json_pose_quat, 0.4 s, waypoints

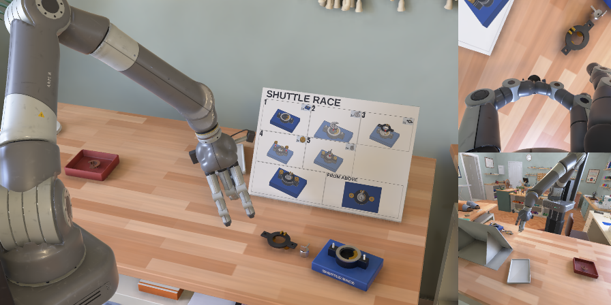R 600 85 104, 22 -19 -96, -66 -75 0, 0, tips 0 -11 158, 30 95 176, 0 8 161, -30 98 175. Base. Camera -292 -786 1013, 60 59 -54, 69 -73 -3
{"arm": {"position": [0.600, 0.085, 0.104], "rotation": [0.051, 0.925, -0.349, 0.140], "gripper": 0.000, "thumb": [0.000, -0.011, 0.158], "index": [0.030, 0.095, 0.176], "middle": [0.000, 0.008, 0.161], "ring": [-0.030, 0.098, 0.175]}, "base": [0.000, 0.000, 0.000]}

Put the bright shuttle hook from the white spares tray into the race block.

{"arm": {"position": [0.611, -0.070, 0.104], "rotation": [0.070, 0.859, -0.491, 0.129], "thumb": [0.000, -0.002, 0.152], "middle": [0.000, -0.006, 0.152]}}
